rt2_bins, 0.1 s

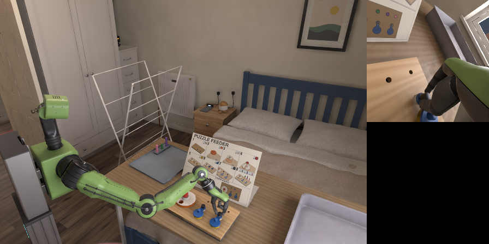R 552 -592 63, -24 -18 -95, 65 -76 -2, 6, tips 16 32 124, 15 62 125, 7 45 63, -10 43 56. Base. Camera -174 -1164 995, 59 67 -44, 74 -67 -2

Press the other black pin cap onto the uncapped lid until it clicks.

0 128 128 128 128 128 128 255 128 128 128 128 128 128 128 128 128 128 128 128 128 128 128
